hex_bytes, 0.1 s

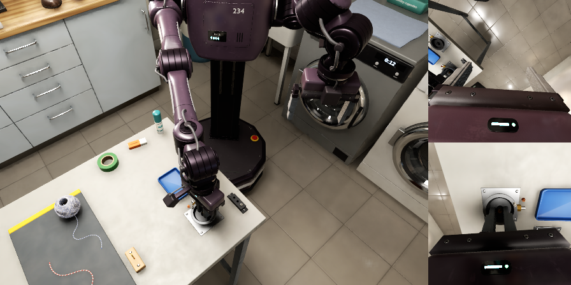R -24 725 335, 1 100 -7, -69 6 72, 14. L 246 501 476, 0 100 0, 100 0 -10, 110. Camera 763, 0 79 62, 100 0 0

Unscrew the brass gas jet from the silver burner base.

7FE80A7F7808805A94DF78007FF800800800800000
